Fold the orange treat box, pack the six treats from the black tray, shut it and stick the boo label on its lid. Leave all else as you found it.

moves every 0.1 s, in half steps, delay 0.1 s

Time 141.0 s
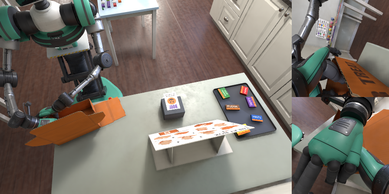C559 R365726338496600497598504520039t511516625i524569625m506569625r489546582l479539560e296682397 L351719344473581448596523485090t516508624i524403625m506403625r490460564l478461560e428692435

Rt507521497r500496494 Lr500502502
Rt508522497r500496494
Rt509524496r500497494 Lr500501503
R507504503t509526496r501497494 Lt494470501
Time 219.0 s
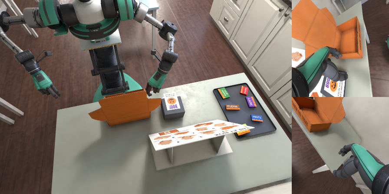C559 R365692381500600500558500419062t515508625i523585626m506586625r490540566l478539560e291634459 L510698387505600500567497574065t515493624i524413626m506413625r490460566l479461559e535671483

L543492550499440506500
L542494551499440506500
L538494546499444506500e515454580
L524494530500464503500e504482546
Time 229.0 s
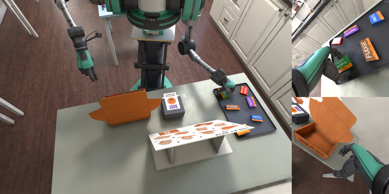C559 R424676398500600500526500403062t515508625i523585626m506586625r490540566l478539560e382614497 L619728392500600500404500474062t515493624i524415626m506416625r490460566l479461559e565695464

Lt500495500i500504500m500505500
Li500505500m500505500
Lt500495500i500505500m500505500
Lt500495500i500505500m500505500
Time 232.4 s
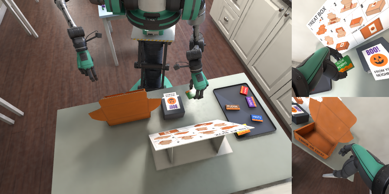C559 R424677398500600500526500403062t515508625i523585626m506586625r490540566l478539560e382614497 L560697373501600501473500596043t515486625i524428626m507427625r490457556l478459551e581693464

L387500521500574503500
L388500529500574503500
L387500524501574502500
L386500513502574503500
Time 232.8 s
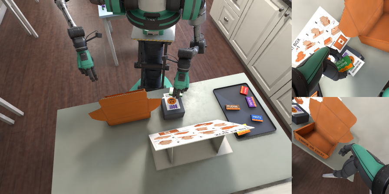C559 R424676398500600500526500403062t515508625i523585626m506586625r490540566l478539560e382614497 L532696378501600500534500594043t515486625i524428626m507427625r490457556l478459551e582692458

L384502499502570503500
L383502490500566503500
L380502487500556503500
L381504484501546502500e454472425
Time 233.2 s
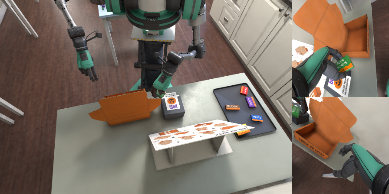C559 R424676398500600500526500403062t515508625i523585626m506586625r490540566l478539560e382614497 L507697377501600500576499565043t515486625i524428626m507427625r490457556l478459551e573689443

L378504481500538503500e463458414
L378506477500532503500e468444407
L379508476500530503500e463432406
L381506472500528503500e443430420
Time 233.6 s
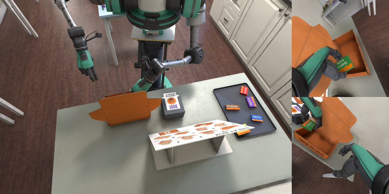C559 R424676398500600500526500403062t515508625i523585626m506586625r490540566l478539560e382614497 L480698373501600500592499540043t515486625i524428626m507427625r490457556l478459551e565677423

L380506470501528504500e413438447
L387504475501526504500e402442467
L429500487500516503500e437460481
L474498494
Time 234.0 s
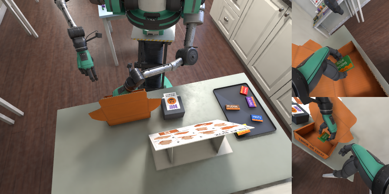C559 R424676398500600500526500403062t515508625i523585626m506586625r490540566l478539560e382614497 L456700367501600501598499520043t515486625i524428626m507427625r490457556l478459551e548665414

hold
hold
L502498499498500501500
hold
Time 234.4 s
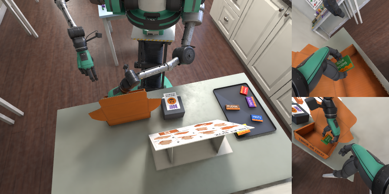C559 R424676398500600500526500403062t515508625i523585626m506586625r490540566l478539560e382614497 L455699367500600500598500520043t515486625i524428626m507427625r490457556l478459551e548665414

L500522500
L502564499
L502592499e500514510
L502598499e501506504
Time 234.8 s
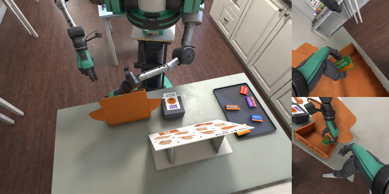C559 R424676398500600500526500403062t515508625i523585626m506586625r490540566l478539560e382614497 L454706367500600500598500520043t515486625i524428626m507427625r490457556l478459551e548667416

L503584498e500500500
L502562499e498496497
L502536499t501493499i499503499m500503499e498496497
Lt500499500i500501500m500501500e499498498
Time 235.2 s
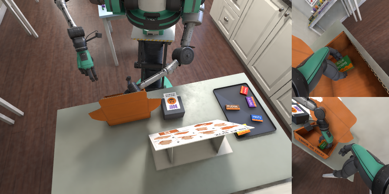C559 R424676398500600500526500403062t515508625i523585626m506586625r490540566l478539560e382614497 L455724366500600500598500520043t515486625i524428626m507427625r490457556l478459551e548667416

Lt500501500i500499500m500499500
L500500500t500501500i500498500m500498500
Lt500502500i500497500m500497500
Lt500502500i500497500m500497500
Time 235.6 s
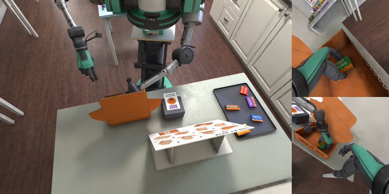C559 R424676398500600500526500403062t515508625i523585626m506586625r490540566l478539560e382614497 L455726366500600500598500520047t515488625i524426626m507426626r490457556l478459551e547667416

Lt500504500i500491500m500493500r500502504l500501503
Lt500501500i500491500
Lt500498500i500492500m499494500r500502507l501502506
Li500497500r500500504l501501503
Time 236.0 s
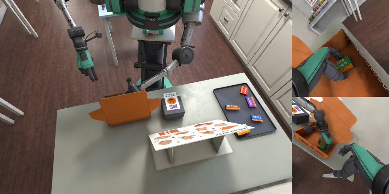C559 R424677398500600500526500403062t515508625i523585626m506586625r490540566l478539560e382614497 L455726366500600500598500520057t515491625i524417626m507420625r490459559l478460553e547667416

L500472500i500501500r500500504
L500422500i500503500r500500502l500500502
L506390501500498500500m500501500r500500502
L517388503r500500502
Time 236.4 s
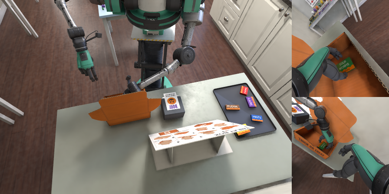C559 R424677398500600500526500403062t515508625i523585626m506586625r490540566l478539560e382614497 L455715366500600499598500520056t515488625i524418626m506417625r490459564l478461557e551664413

L546414509502494499500l501500502
L583448517502486499500r500501501
L615476523502482499500r500501501
L629486526503480500500e628514521
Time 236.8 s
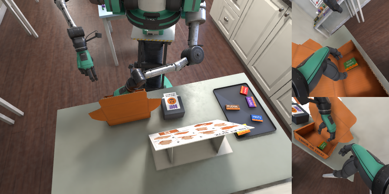C559 R423677398500600500526500403062t515508625i523585626m506586625r490540566l478539560e382614497 L464700368500600499597500525055t515488625i524418626m506418625r490459566l479461559e562664412

L633490528503478500500
L632490526502478499500
L631492525502476499500t500506500i500494500m500494500
L633494521503472498500t500509500i500491500m500492500
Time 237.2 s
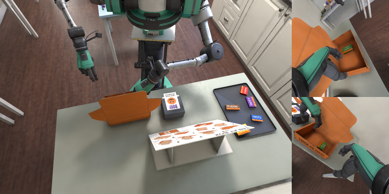C559 R424676398500600500526500403062t515508625i523585626m506586625r490540566l478539560e382614497 L493697374499600499591501541055t515488625i524419626m506418625r490460566l479461559e590666420

L634496515503468498500
L635498509502462499500
L635500507502458499500
L636500504502456499500
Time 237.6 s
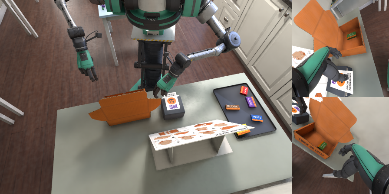C559 R424676398500600500526500403062t515508625i523585626m506586625r490540566l478539560e382614497 L521696378499600499579501562071t515496625i524410626m506410625r490460566l479461559e614659434

L635500499502456499500
L634498495502458499500
L633500493502458499500
L631500495500458497500
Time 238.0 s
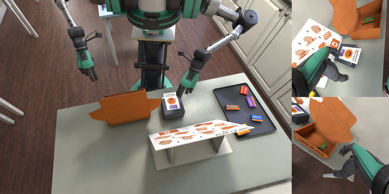C559 R424676398500600500526500403062t515508625i523585626m506586625r490540566l478539560e382614497 L555696378499600500551501586072t515497625i524410626m506410625r490460566l479461559e634630453

L628502487500458497500
L625504472500460500500
L623506456500462500500
L624506446500462497500
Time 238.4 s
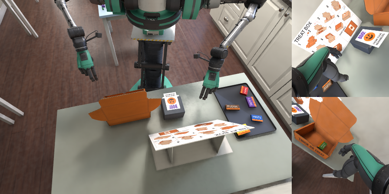C559 R424676398500600500526500403062t515508625i523585626m506586625r490540566l478539560e382614497 L579697375499600500526500597072t515497625i524410626m506410625r490460566l479461559e635612458

L621508443500464497500
L620510444500464500500
L613512439499466498500
L602514432499468498500
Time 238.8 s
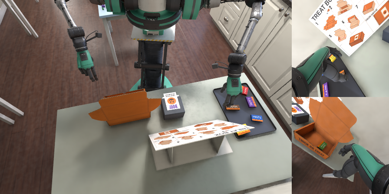C559 R424676398500600500526500403062t515508625i523585626m506586625r490540566l478539560e382614497 L606699364499600500498500600072t515497625i524410626m506410625r490460566l479461559e635611458

L583524421499474498500
L560536405498482497500e479634454
L543548395499486496500
L531550389500490497500
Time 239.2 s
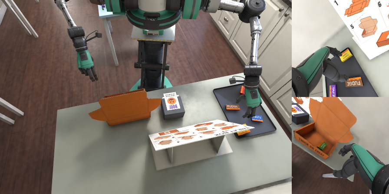C559 R424676398500600500526500403062t515508625i523585626m506586625r490540566l478539560e382614497 L625704347499600500478500598072t515497625i524410626m506410625r490460566l479461559e634632452

L520540414499494498500
L503518459
hold
L498498501
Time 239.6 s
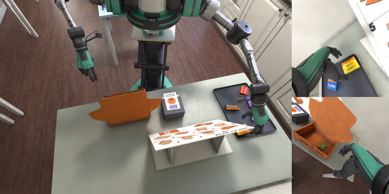C559 R424677397500600500526500403062t515508625i523585626m506586625r490540566l478539560e382614497 L630712330499600501473499596072t515497625i524410626m506410625r490460566l479461559e622650438

L500500500
hold
L496508498t500496500i500504500m500505500
L495520496
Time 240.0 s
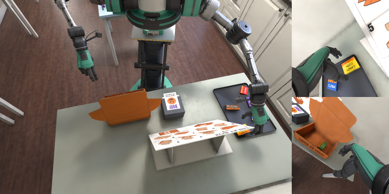C559 R424676398500600500526500403062t515508625i523585626m506586625r490540566l478539560e382614497 L630712330500600500473500596072t515497625i524410626m506410625r490460566l479461559e622650438

L493532497i500504500
L493534497t500500499i500499500m501500500
L496540498t500496500i499502500m500502500r500500499
L496544498t500499500i500502500m500501500r499500500
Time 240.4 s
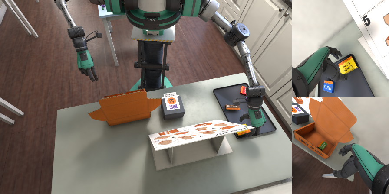C559 R424676398500600500526500403062t515508625i523585626m506586625r490540566l478539560e382614497 L629719329500600500473500596065t515493624i524413626m506415625r490460566l479461559e619654436

L497542502t500497500i500501500m500502500r500500499
L499530508t500499500i500501500m500499500r500500501
L499516508
L499512506t500501500
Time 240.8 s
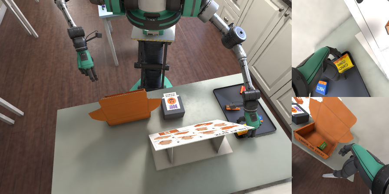C559 R424676398500600500526500403062t515508625i523585626m506586625r490540566l478539560e382614497 L628726330500600499473501596060t515491624i524415626m506416625r490460566l479461559e618656436

Li500501500
L501510502
Lt500495500i500505500m500505500
Li500505500
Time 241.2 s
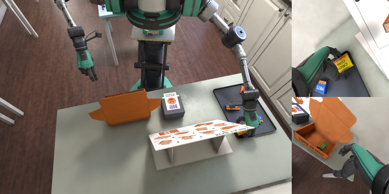C559 R424676398500600500526500403062t515508625i523585626m506586625r490540566l478539560e382614497 L628726330500600498473502596060t515491624i524414625m506416625r490460567l479461559e618656436

Li500505500m500505500
Lt500496500i500505500m500505500
Lt500496500i500505500m500505500
Lm500505500
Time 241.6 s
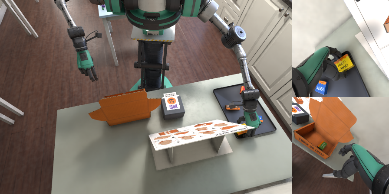C559 R424676398500600500526500403062t515508625i523585626m506586625r490540566l478539560e382614497 L628726330500600498473502596051t515485624i524415625m506422626r490460567l479461559e618656436

Lt500501500m500501500
Lt500498500i499500500m500502499r500500499
Lt500494499i499500500m500504498r500500497l500500498
Lt500489499i499502500m500507499
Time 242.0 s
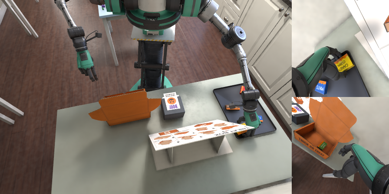C559 R424676398500600500526500403062t515508625i523585626m506586625r490540566l478539560e382614497 L628727330500600499473500596049t515484624i523419625m506422625r490460566l479461559e618656436

Li500503500m500506499r500500497l501500497
Lt500489499i500504500m500508499r500500497
Lt500488499i500504500m500509499r500500497l501499498
Lm500509498r500500497l500500498
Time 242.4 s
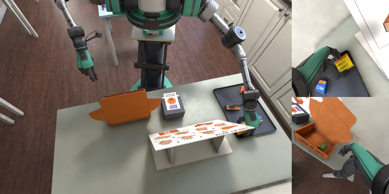C559 R424676398500600500526500403062t515508625i523585626m506586625r490540566l478539560e382614497 L628727330500600500473500596046t515483624i523421625m506423625r490460562l479461556e618656436

Lm500509498r500500497l500500498
L501480502
L500432503t501488498r500499497l500499498
L496400518500502500500
